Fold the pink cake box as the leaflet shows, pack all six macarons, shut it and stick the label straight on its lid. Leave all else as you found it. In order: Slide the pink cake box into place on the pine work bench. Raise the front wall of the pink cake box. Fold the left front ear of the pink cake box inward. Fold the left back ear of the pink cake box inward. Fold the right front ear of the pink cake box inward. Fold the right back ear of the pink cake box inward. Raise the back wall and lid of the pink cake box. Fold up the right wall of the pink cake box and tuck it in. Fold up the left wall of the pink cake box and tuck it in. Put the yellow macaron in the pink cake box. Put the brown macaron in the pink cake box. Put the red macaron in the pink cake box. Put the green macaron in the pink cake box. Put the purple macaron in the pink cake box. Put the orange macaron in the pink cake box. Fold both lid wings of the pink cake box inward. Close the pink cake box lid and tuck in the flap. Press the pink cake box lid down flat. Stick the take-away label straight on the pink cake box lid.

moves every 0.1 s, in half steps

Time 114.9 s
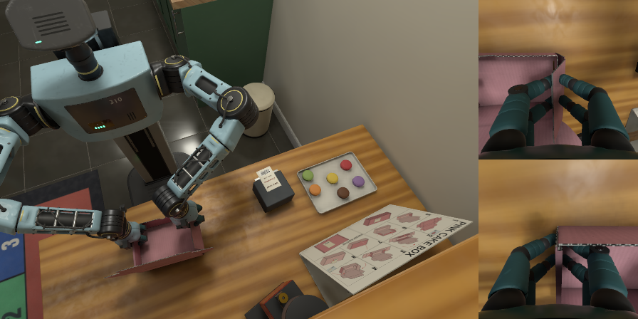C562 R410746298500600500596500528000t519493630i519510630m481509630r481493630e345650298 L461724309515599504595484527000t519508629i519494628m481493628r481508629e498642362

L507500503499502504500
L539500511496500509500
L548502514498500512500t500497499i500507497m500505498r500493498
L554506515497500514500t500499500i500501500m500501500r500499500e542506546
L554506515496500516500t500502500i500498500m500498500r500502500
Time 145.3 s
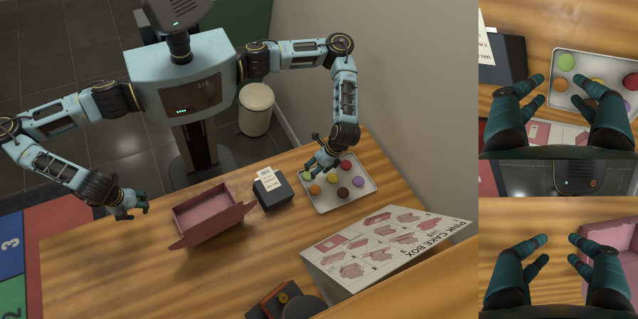C562 R418713315513599505592486537029t518477631i519523632m481523631r481477632e344658350 L576723357487599493586515549041t519529631i519471631m481471631r481529631e582657436

L639514514496502504500
L605510512e500496489
Le500496492
L523502505
hold
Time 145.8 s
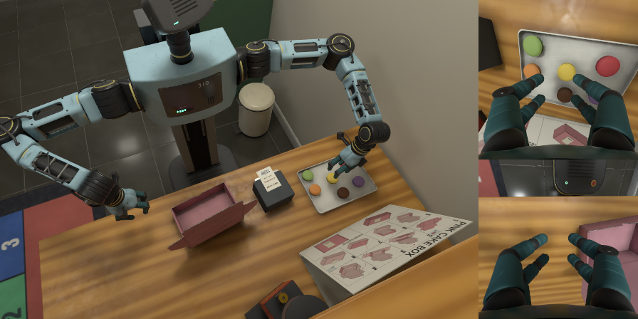C562 R418713315512599505592487537029t518477631i519523632m481523631r481477632e344658350 L596725359484598491586518548041t519529631i519471631m481471631r481529631e582657436

hold
hold
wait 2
L497498503
hold
hold
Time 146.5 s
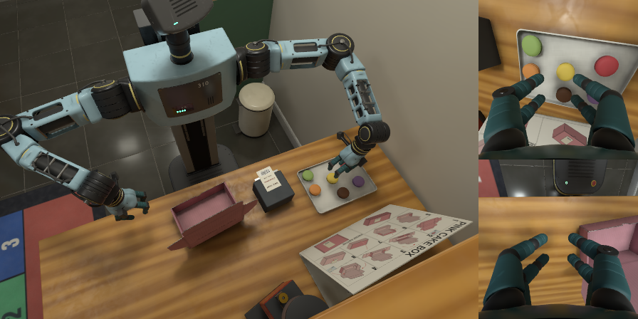C562 R418713315512599505592486537029t518477631i519523632m481523631r481477632e344658350 L596725359485598491586517548041t519529631i519471631m481471631r481529631e582657436

hold
L502532504
L504566504
L504588504
L503588503
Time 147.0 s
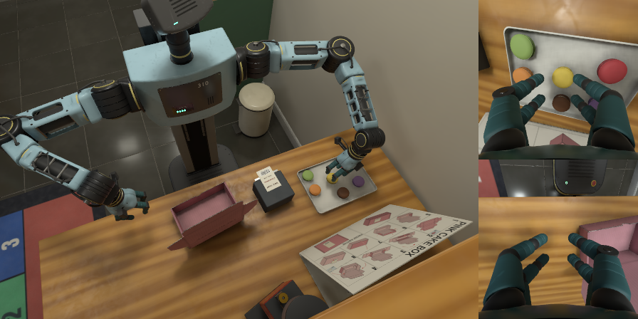C562 R418713315512599505592486537029t518477631i519523632m481523631r481477632e344658350 L596735359484598492586518548041t519529631i519471631m481471631r481529631e582658434

L500572503
L500554503e502504480
L499532501
L499514501
hold
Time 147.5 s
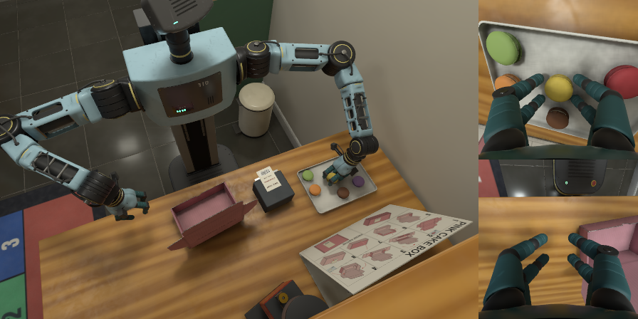C562 R418713315512599505592486537029t518477631i519523632m481523631r481477632e344657350 L596744359485598491586518548041t519529631i519471631m481471631r481529631e583659430

Lt500496500i500505500m500504500r500496500
hold
Lt500496500i500505500m500504500r500496500
Lt500496500i500505500m500504500r500496500
Lt500496500i500505500m500504500r500496500
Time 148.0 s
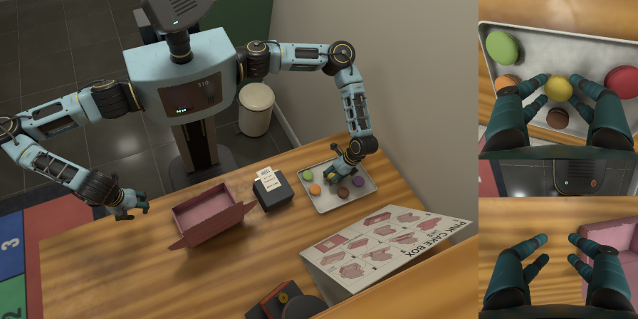C562 R418713315512599505592486537029t518477631i519523632m481523631r481477632e344657350 L596745359485598491586518548030t519523631i519477631m481476631r481524631e583659430

Lt500496500i500505500m500504500r500496500
Lt500496500i500499500m500504500r500501500
Lt500499500i500503499m500502500r500498500
Lt500497499i500509497m500507498r500492498
Lt500496499i500511497m500508498r500490498
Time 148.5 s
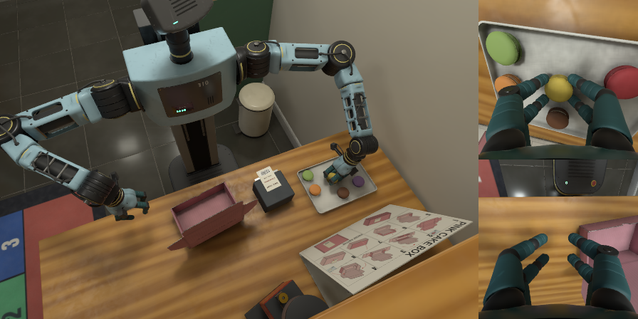C562 R418713315512599505592486537029t518477631i519523632m481523631r481477632e344657350 L596744359485598491586518548025t519521631i519480631m481478631r481523631e583659431

Li500509498
Lt500496499i500507498
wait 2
L499464501
L492430500
L459416497
L419426492
